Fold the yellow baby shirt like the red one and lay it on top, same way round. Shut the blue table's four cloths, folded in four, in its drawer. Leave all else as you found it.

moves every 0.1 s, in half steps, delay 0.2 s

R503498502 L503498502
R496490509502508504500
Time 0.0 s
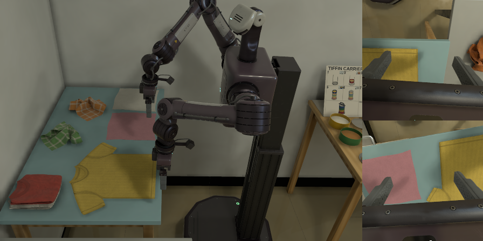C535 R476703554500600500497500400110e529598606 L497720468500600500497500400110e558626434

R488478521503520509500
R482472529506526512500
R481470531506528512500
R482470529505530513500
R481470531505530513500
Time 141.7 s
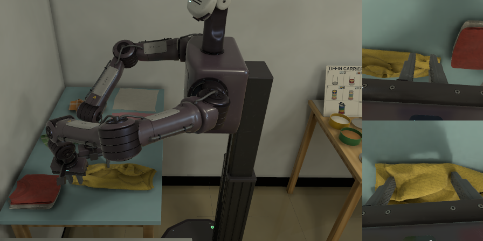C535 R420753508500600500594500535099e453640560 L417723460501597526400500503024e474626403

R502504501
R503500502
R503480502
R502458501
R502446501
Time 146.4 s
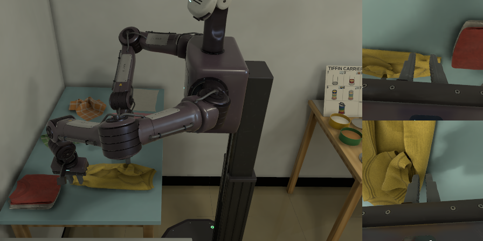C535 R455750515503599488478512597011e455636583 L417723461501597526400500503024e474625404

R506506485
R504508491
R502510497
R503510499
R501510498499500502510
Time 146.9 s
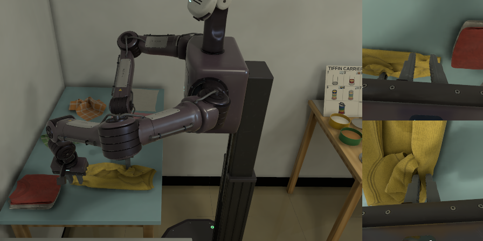C535 R455752512503599488478512597011e454638580 L417723460501597526400500503024e474625404

R503506495
R505504493500500500520
R505504489
R504502488500500500518
R504500491
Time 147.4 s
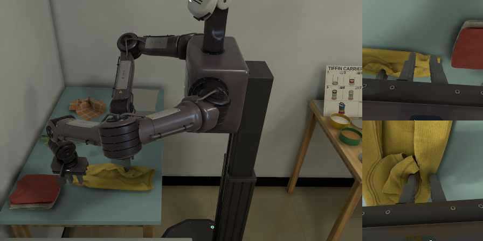C535 R456753510503599488478512597031e454640578 L417723460501597526400500503024e474625404

R505500493500500500510
R504500491
R506500492502500501510
R505500489502500501500
R504502491503500499510
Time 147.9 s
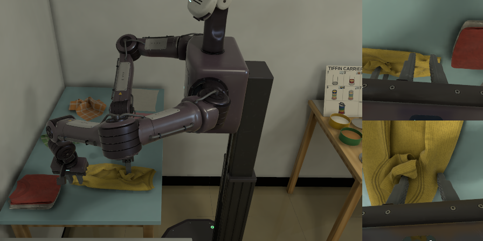C535 R456753507502599489478511597061e454640575 L417723460501597526400500503024e474625404

R504500491503500499500
R505502493503500502510
R505502489502500501500
R504500491503500499510
R507500490
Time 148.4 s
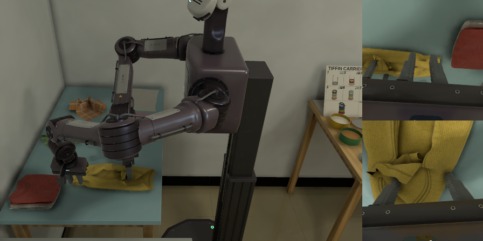C535 R457753503502600492478508597087e453641570 L417723460501597526400500503024e474625404

R506502492500500500510
R504500491500500500500
R503500492502500501510
R505500489
R504502491
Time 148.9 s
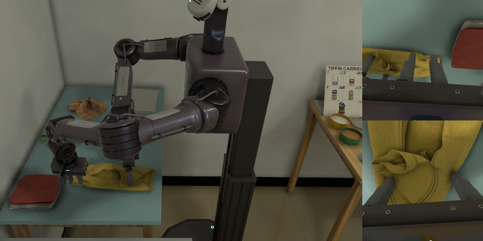C535 R458753501501600494477506597110e453641566 L417723460501597526400500503024e474625404

hold
R503500499
hold
hold
R503502499502500501500
R503504499506500502500
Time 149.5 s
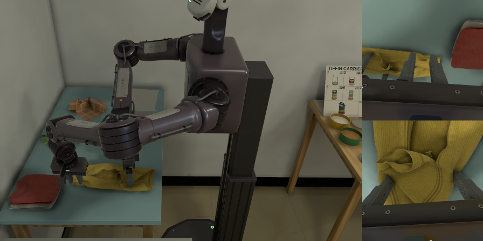C535 R458753500501600495477505597110e453642565 L417723460501597526400500503024e474625404

R502504501506500502500
R504504501504500501500
R512504501
R522504503
R529504503
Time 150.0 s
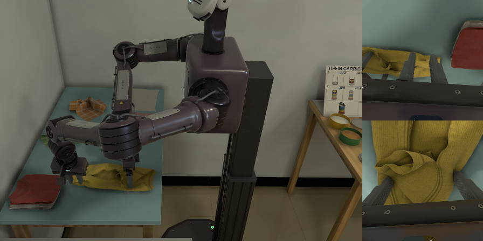C535 R458754499500600499477501597110e453642561 L417723460501597526400500503024e474625404

R531504504503500499500
R529504503
R531504504e500502493
R531504504e500502493
R529504503e500502493
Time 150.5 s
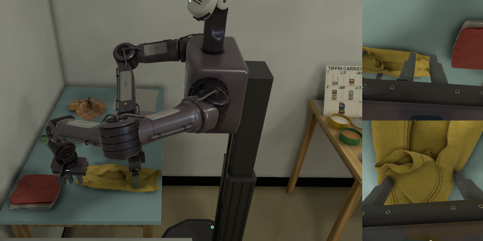C535 R465754499500600499478501597110e453643560 L417723460501597526400500503024e474625404

R528504505
R530504506
R531504504
R529504503
R529504503
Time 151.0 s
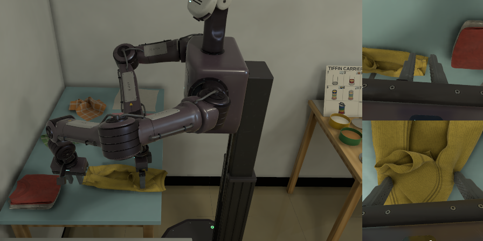C535 R472754499500600499478501598110e453644559 L417723460501597526400500503024e474625404

R528500505
R521482505
R510462507500502500493
R501456520500514500500
R497462537501526498489
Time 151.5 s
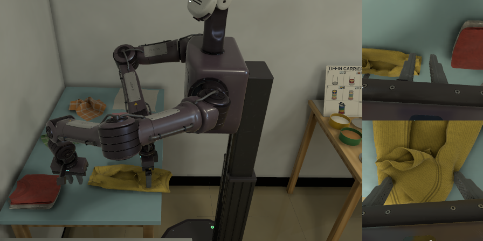C535 R477749500500600499478501598110e453642559 L417723460501597526400500503024e474625404

R498468542500532500500
R497468544500534500490
R496468541500534500500
R498468542502534501495
R498468542500534500500
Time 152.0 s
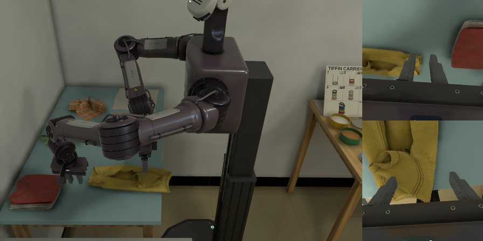C535 R475739511500600500511500599088e453638572 L417723460501597526400500503024e474625404

R498468542500532500494
R498468542500532500500
R496468541500534500495e512476547
R497468544500534500500
R497470539501530498500
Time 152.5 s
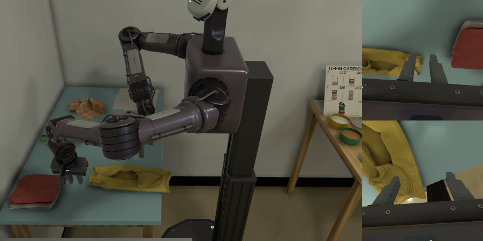C535 R474731521500600499539501592077e456632586 L417723460501597526400500503024e474625404

R500482524501518498500
hold
hold
hold
hold
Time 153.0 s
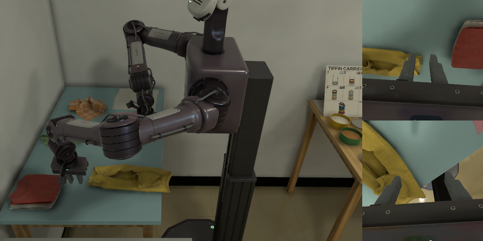C535 R474727527500600500552500585077e458630593 L417723461501597526400500503024e474625404

B499500500
B492502500
B478506499
B464511499
R514494497501500503500 B453514499
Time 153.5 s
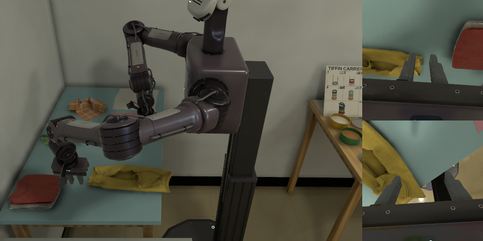C535 R476728526501600500552500585077e463630592 L420724460501597526400501503024e478625403

B448515499
R505498496 B448515499
B455513499
B466510499
B481506500
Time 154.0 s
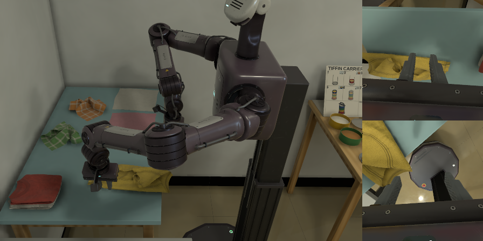C535 R507727519499600500552500585077e490630585 L450723453500597526400499503024e505625396

hold
hold
hold
hold
hold
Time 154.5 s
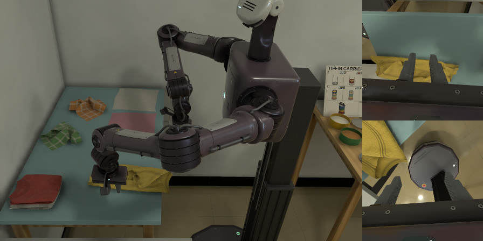C535 R508728518500600500553500585077e495630584 L452724452501597526400501503024e509626395

hold
hold
hold
hold
hold
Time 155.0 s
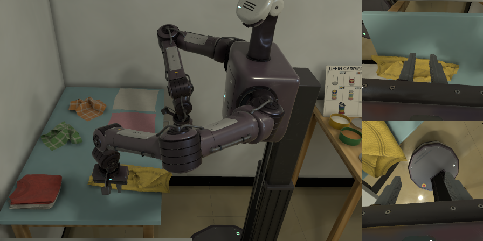C535 R510727518500600500553500585077e495630583 L453723452501597526400500503024e510625395

R498504506493512503497 L518502505501500506503
R498508511487524505495 L535508509502500511507
R495508514485526507500 L543510512503500514500
R493508514484526509500 L540508513503500514510
R491510513484528509500 L536510511504502512500
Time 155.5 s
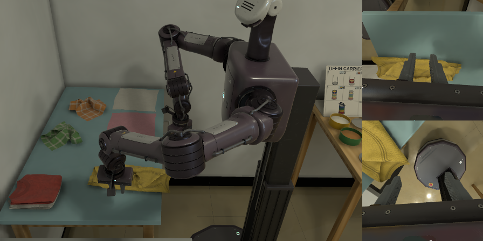C535 R509729519496600493564508577076e499632591 L459725453494596527400493503031e514627390

R491510513484528506495 L536512511504502512504
R488510514484526506500 L538510512504500512500
R491510513485526507500 L539508510504500512503
R494510513485526507500 L539510510504500512500
R492510512484526506495 L539510510502500511504
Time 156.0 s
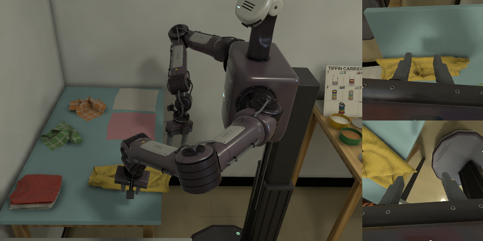C535 R505732523486597480580522555067e510637606 L468728456483594530402481503041e522630382

R491508513484528506500 L539510510501500513500e519506486
R490508515485528507500 L536510511503500514503
R490508515484526509500 L536510511504502512500
R491508513483526508495 L539510510504502512503
R491508513484526506500 L539510510504500512500
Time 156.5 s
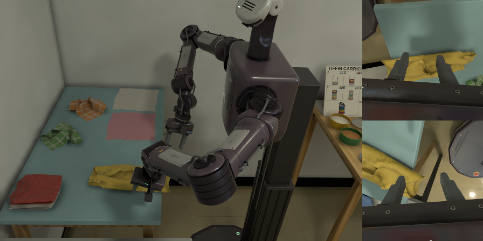C535 R502735527473592471590535526057e524641617 L480732459471590533405469503051e529633377

R491508513485526507500 L539510510504500512504
R491510513485528507500 L536510511503500514500
R490510510484526509500 L536514511503500514500e531528487
R496514499490514518500 L530520513504502519500e535538488
R502520489496504527497e509540497 L524526514503502527500e532544493
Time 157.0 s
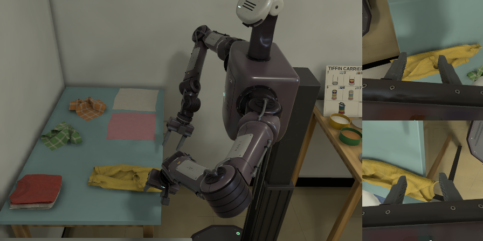C535 R499737530460586467591542500057e537643624 L489735462461585535409458502055e537639373

R506524487498500530497e502560487 L524528511501500530500e524548500
R508526488500500532500e493570478 L524528511500500532500e515554506
R506524487502500533500e488582468 L522530510500500532500e505562513
R507526486502500533500e496588461 L522530510502500533500e500574522
R509524484501500534500e507588458 L524530511502500533500e502582528
